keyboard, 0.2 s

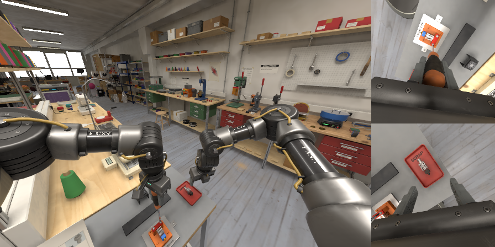R 66 527 461, -11 95 29, 93 0 36, 70. L -110 461 321, 0 100 0, -85 0 53, 30. Base. Camera 673, 0 40 91, 100 0 0

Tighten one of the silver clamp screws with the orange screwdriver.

L> f4 e5 x30
